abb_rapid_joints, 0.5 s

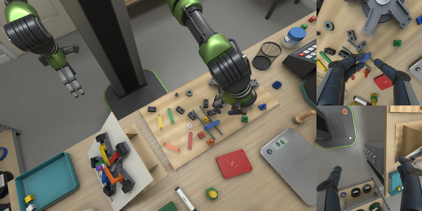R joints 0 -43 129 0 -109 0, 191 -221 164, 29 0 -96, 96 0 29, 126, tips 0 -75 146, 12 74 147, -12 74 147. L joints -7 11 74 -29 -61 -129, 570 205 110, -6 -2 -100, 80 59 -6, 21, tips 0 19 146, 12 -19 146, -12 -18 146. Torso joints 769. Base. Camera 685 -86 697, -40 15 -90, 50 86 -8
T_ROB_R: MoveAbsJ [0.2,-42.7,128.7,0.0,-108.9,-0.2], vmax, fine, tool0;
T_ROB_R: g_MoveTo 126.1;
T_ROB_R: Set_thumb [0.0,-74.9,145.6];
T_ROB_R: Set_index [11.5,73.7,146.7];
T_ROB_R: Set_middle [-11.5,73.7,146.7];
T_ROB_L: MoveAbsJ [-6.8,11.3,74.4,-28.6,-61.3,-128.7], vmax, fine, tool0;
T_ROB_L: g_MoveTo 20.8;
T_ROB_L: Set_thumb [0.0,19.3,145.6];
T_ROB_L: Set_index [11.5,-18.7,146.5];
T_ROB_L: Set_middle [-11.5,-18.4,146.2];
Set_torso [768.7];
Set_base [0.0,0.0,0.0];

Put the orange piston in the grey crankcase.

T_ROB_R: MoveAbsJ [0.2,-42.8,128.7,0.0,-108.8,-0.2], vmax, fine, tool0;
T_ROB_R: Set_index [11.5,73.6,146.8];
T_ROB_R: Set_middle [-11.5,73.6,146.8];
T_ROB_L: MoveAbsJ [-14.6,25.1,48.7,-28.8,-46.1,-130.1], vmax, fine, tool0;
T_ROB_L: g_MoveTo 20.9;
T_ROB_L: Set_thumb [0.0,19.4,145.6];
T_ROB_L: Set_index [11.5,-18.8,146.4];
T_ROB_L: Set_middle [-11.5,-18.5,146.1];
Set_base [-0.1,0.2,0.0];
